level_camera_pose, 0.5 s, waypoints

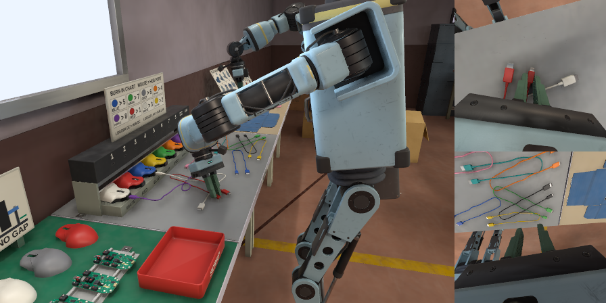R 66 284 1553, 15 99 -2, 9 0 100, 30. L -46 511 976, 30 91 -29, -70 0 -72, 12. Base. Camera 526, 0 35 94, 100 1 0
R516571638515599498509500600030 L488628494530591471430500428012 B500500500

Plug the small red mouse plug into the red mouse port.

L488621494532591473436500423000
